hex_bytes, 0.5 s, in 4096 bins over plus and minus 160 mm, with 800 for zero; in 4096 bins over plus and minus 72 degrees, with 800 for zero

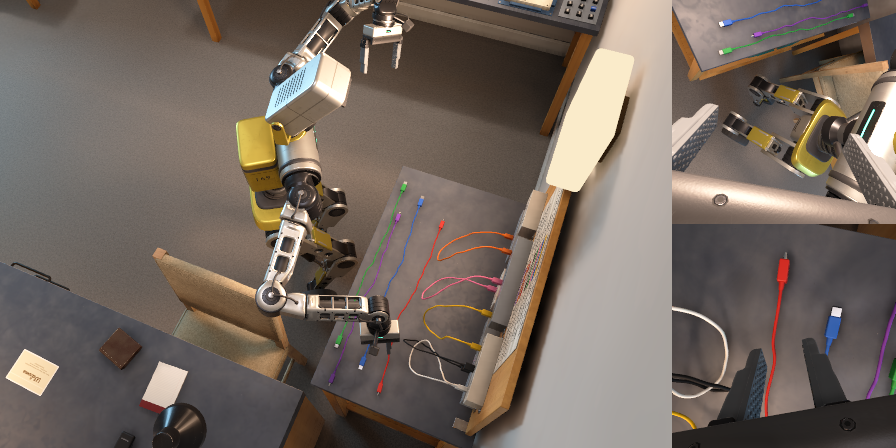R 1 1719 393, 3 95 -32, -100 1 -5, 33. L 25 1358 1158, -12 82 -56, -77 -43 -47, 110. Base. Camera 1823, -7 90 43, 100 8 0

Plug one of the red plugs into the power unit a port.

B2888CAED7B8813875B3A800800800800800800000800800800
